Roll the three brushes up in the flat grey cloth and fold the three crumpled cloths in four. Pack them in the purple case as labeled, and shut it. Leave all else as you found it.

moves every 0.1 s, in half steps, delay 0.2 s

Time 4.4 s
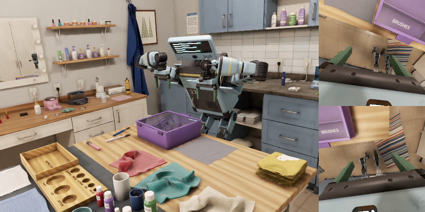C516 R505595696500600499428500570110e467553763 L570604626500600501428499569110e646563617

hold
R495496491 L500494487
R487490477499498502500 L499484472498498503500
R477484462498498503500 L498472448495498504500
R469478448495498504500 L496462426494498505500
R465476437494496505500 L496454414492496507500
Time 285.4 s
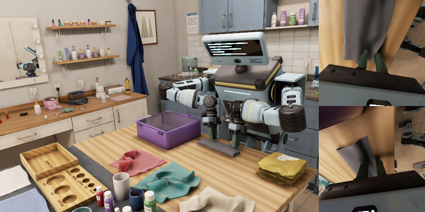C516 R573653588501595470578518560022e509590647 L596655559486598488575519563022e636594496

R507460488523496500500 L518464493510500487500
R507470478520498500512 L522472479507500491500
R506482466516500502500 L526480467505500494500
R505488458514500505511 L526486460504500495504e566486477
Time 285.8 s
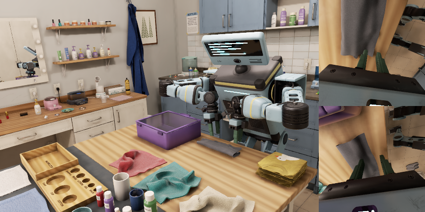C516 R575645587505599485577506564052e511582640 L600647560496600496576506564025e641590493

R504492455512498504500 L527490455502500497500e567486481
R504492455512498504511e524484453 L527492452502500497500
R500496457509500505500 L524494453
R499500456508500503509 L518496451501500498500
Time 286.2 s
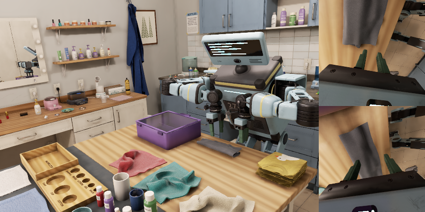C516 R576643579503600494577502564069e515580631 L605644552498600499576502564029e651588490

R496510459 L511504450
R493516459502500501504 L506508449501500498503
R493514467 L502508458
R496510476 L500506470e524496501
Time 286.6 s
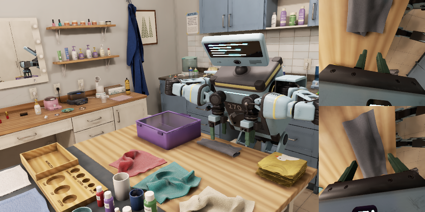C516 R576643570501600500576499564089e520580623 L609644541500600500576500564029e665588488

R497506488 L499504484
L499502494
hold
hold
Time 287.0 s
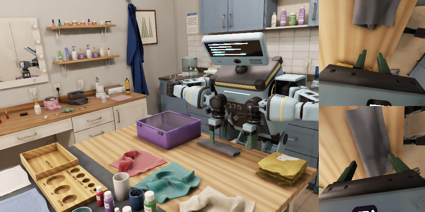C516 R575645565500600500577500564093e522580620 L609645534500600501577500564032e671588488

hold
R498504499
R497508498500502500495
R498512496
R496516495499502502495
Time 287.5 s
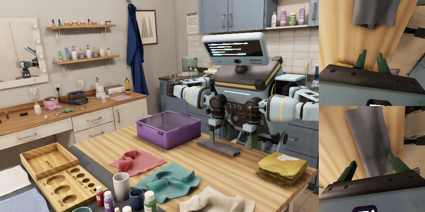C516 R575645565500600500577500564093e522581620 L609645534500600500576500564032e671588488

R495520494499504502500
R496520495500504500496
R498518496
R498518496500500500490
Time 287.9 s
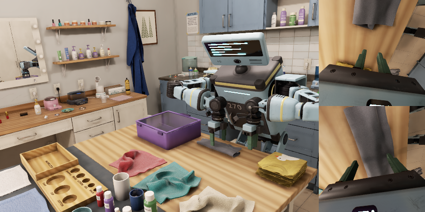C516 R574649564500600500578501563085e522583620 L609645534500600500576500564032e671588488

R497518498
R497518498500500500495
R497516498
R497510498
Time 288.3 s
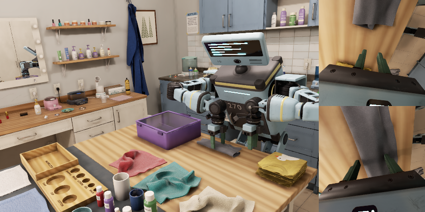C516 R573653563500600500578500562066e522586619 L609645534500600500576500564032e671588488

R498504499
hold
hold
hold
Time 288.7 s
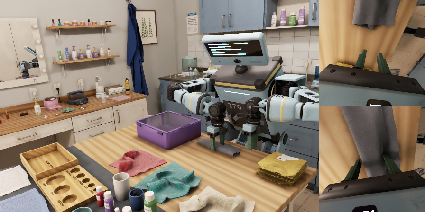C516 R573655562500600500578500562066e522586619 L609645534500600500576500564032e671588488

hold
R500500500500500500497
hold
R500500500500500500497
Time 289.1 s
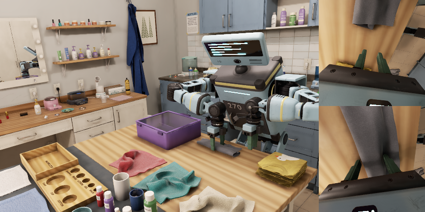C516 R573655562500600500578500562065e522587619 L609645534500600500576500564032e671588488

hold
R500500500500500500497
hold
R500500500500500500497
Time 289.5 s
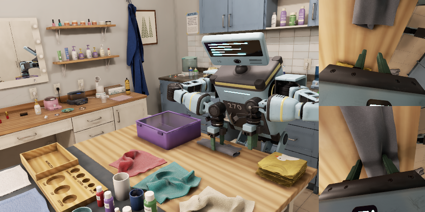C516 R573655562500600500578500562060e522587619 L609645534500600500576500564032e671588488

hold
R500500500500500500497
hold
R500500500500500500497
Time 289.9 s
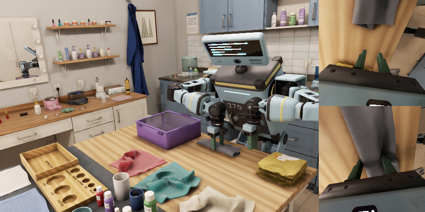C516 R573655562500600500578500562054e522587619 L609645534500600500576500564032e671588488

hold
R500502500500500500497
hold
hold
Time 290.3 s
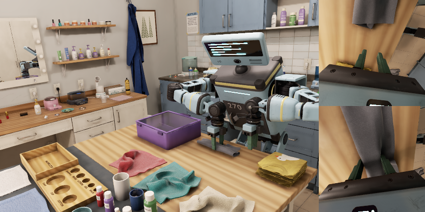C516 R573655562500600500578500562050e522586619 L609645534500600500576500564032e671588488

hold
hold
hold
hold
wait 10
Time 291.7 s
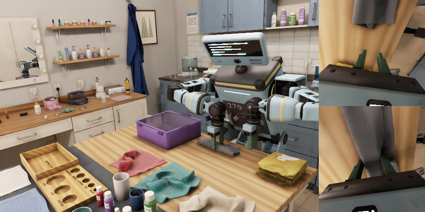C516 R573655562500600500578500562050e522586619 L609645534500600500576500564032e671588488

hold
hold
hold
hold
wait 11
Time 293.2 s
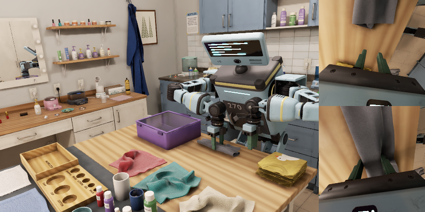C516 R573655562500600500578500562050e522586619 L609645534500600500576500564032e671588488

hold
hold
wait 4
R499498502
R497492500499500502500
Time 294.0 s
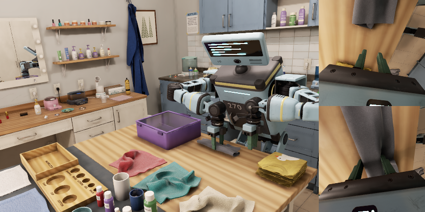C516 R573654562500600500578500562050e522586619 L609645534500600500576500564032e671588488

R498484499495498506500
R500478500490498513497
R500474500487500517500
R500474500485500519497
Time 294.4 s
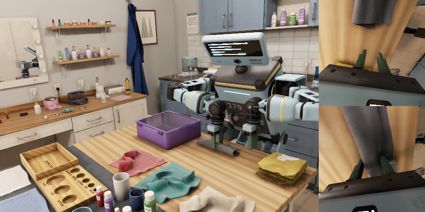C516 R573653562498600498578503563047e522585619 L609645534500600500576500564032e671588488

R500476500485500519500
R500480500485500519497
R502488501490500513500
R502496501496500505497
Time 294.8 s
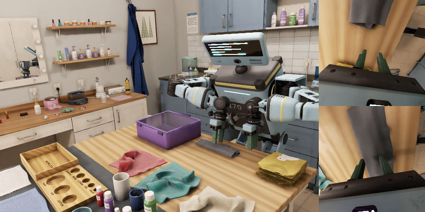C516 R573647562485598488576520562042e523578618 L609645534500600500576500564032e671588488

hold
R500500500500500500497
hold
R500500500500500500497
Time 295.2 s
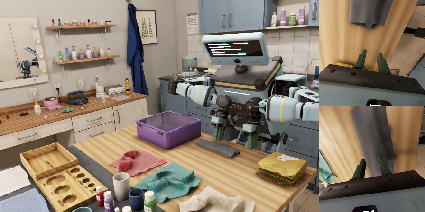C516 R573645563479596483575527561036e524576617 L609645534500600500576500564032e671588488

hold
R500500500500500500497
hold
R500500500500500500497
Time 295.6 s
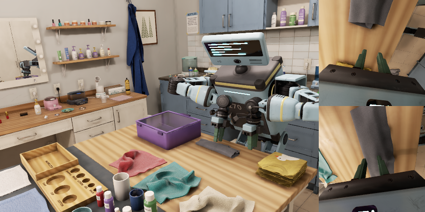C516 R573645563479596483575527561030e524576617 L609645534500600500576500564032e671588488

hold
R500500500500500500497
hold
R500500500500500500497
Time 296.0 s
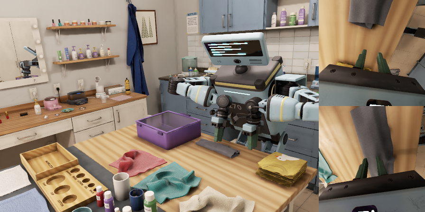C516 R573645563479596483575527561024e524576617 L609645534500600500576500564032e671588488

hold
R500500500500500500497
hold
R500500500500500500497
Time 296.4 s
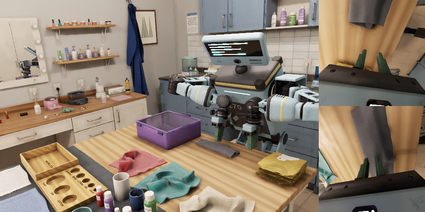C516 R573645563479596483575527561018e524576617 L609645534500600500576500564032e671588488

hold
R500500500500500500497
hold
R500500500500500500497
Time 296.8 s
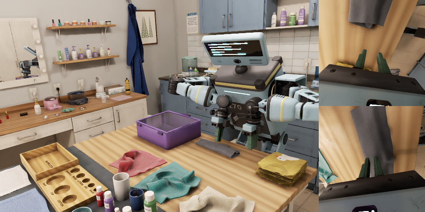C516 R573645563479596483575527561012e524576617 L609645534500600500576500564032e671588488

hold
R500500500500500500525
R498500499502500497500
R498498499506500492540
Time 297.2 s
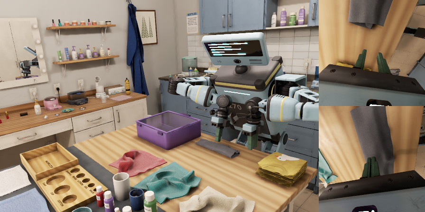C516 R573645563479596483575527561001e524576617 L609645534500600500576500564032e671588488

R496500499511500486540
R494502498515500481540
R492506497513500483540
R492514494510500487540
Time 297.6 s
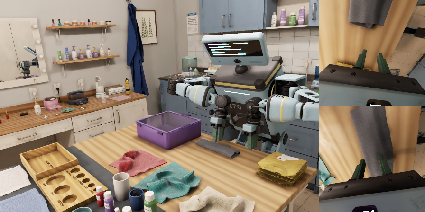C516 R573645562486598489577518562054e523579619 L609645534500600500576500564032e671588488

R494520495507500491533
R495524496505500494500
R498524499502502497500
R500526500501500498500
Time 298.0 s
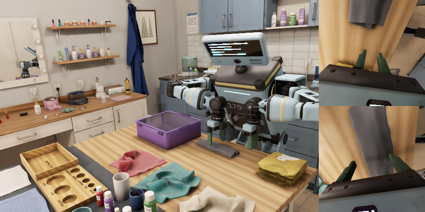C516 R571648561495600496578507563104e522582620 L609645534500600500576500564032e671588488

R502522501501500498500
R502518501
R500510500
R500504500
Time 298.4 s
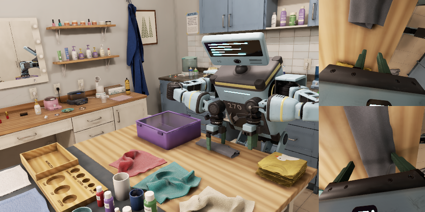C516 R571653561497600497578504562108e522585620 L609645534500600500576500564032e671588488

hold
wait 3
R500502500
R500504500
R500504500
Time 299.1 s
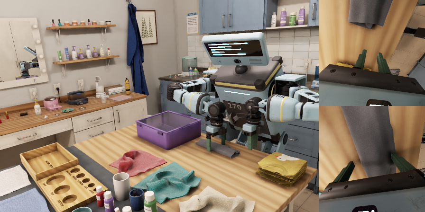C516 R571654561497600497578504562108e522586620 L609645534500600500576500564032e671588488

R501504498
R501504498
R500504500
hold
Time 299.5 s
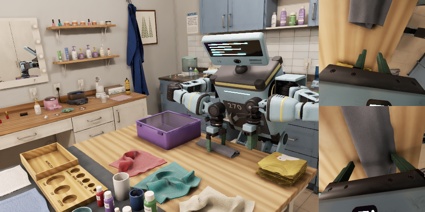C516 R571655561497600497578504562108e522587619 L609645534500600500576500564032e671588488

R500504500
R500504500
hold
hold
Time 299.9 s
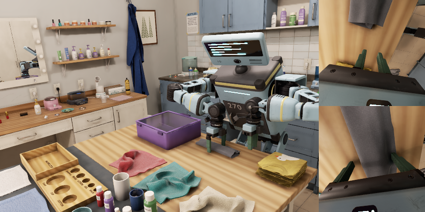C516 R571656561497600497578504562108e522587619 L609645534500600500576500564032e671588488

R500504500
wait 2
R505504504
R509504507
R511504511
R511504511
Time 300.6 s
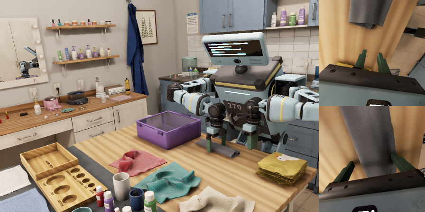C516 R572656562498600498578503562108e522587619 L609645534500600500576500564032e671588488

R511504511
R513504510
R513504510
R513504510
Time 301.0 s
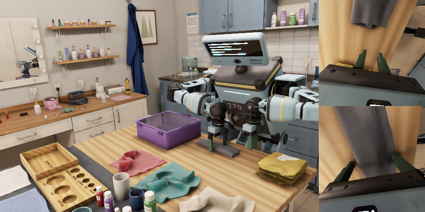C516 R574656564498600498578503562108e522587619 L609645534500600500576500564032e671588488

R513504510
R510504510
R505504506
hold
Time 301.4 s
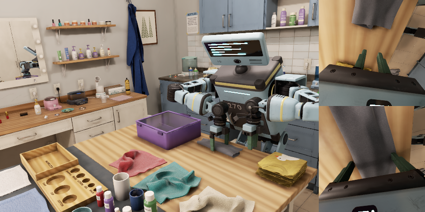C516 R577656566498600498578503562108e522587619 L609645534500600500576500564032e671588488

hold
R500496500
R500492500500500503496
R497486498502500501500
R494482495501500498483
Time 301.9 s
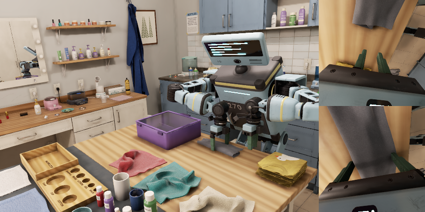C516 R577656566498600498578503562108e522587619 L609645534500600500576500564032e671588488

R489484491502500497500
R484490488502500497488
R486498489
R491504493
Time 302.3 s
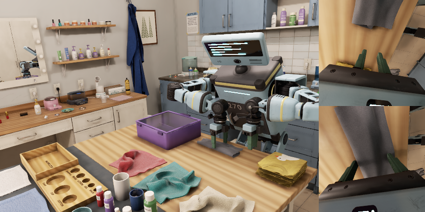C516 R576653565498600499578502562087e522586619 L609645534500600500576500564032e671588488

R495504496
hold
hold
R501506498501500498500
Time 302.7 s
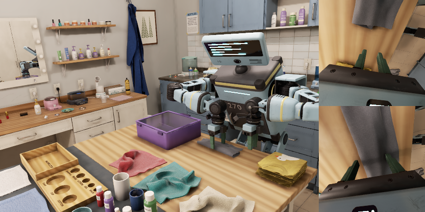C516 R574653563499600500578501562078e522586620 L609645534500600500576500564032e671588488

R500512497502500497497
R498516499502500497500
R498514499502500497500
R500508500
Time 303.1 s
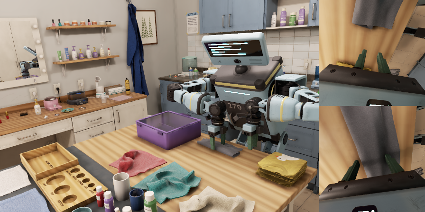C516 R574654563501600501578499562075e522587619 L609645534500600500576500564032e671588488

hold
hold
hold
R498500499500500500497
R498500499500500500496
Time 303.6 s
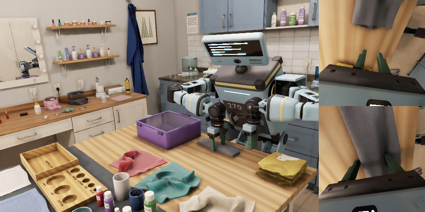C516 R574656563502600502578498562075e522589619 L609645534500600500576500564032e671588488

R498500499
R497500498500500500497
hold
R498500499500500500497
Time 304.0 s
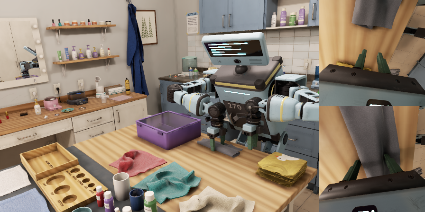C516 R573656563502600501578498562071e522589619 L609645534500600500576500564032e671588488

hold
R498500499500500500497
hold
R500500500500500500497
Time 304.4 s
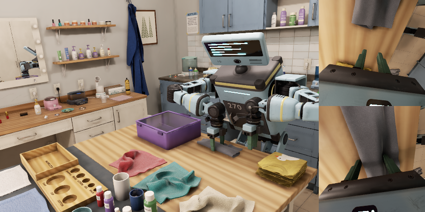C516 R573656563502600502578498562065e522589619 L609645534500600500576500564032e671588488

hold
R500500500500500500497
hold
R500500500500500500497
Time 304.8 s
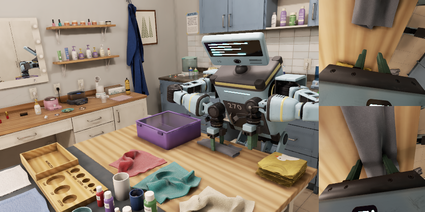C516 R573656563502600502578498562059e522589619 L609645534500600500576500564032e671588488

hold
R500500500500500500497
hold
hold
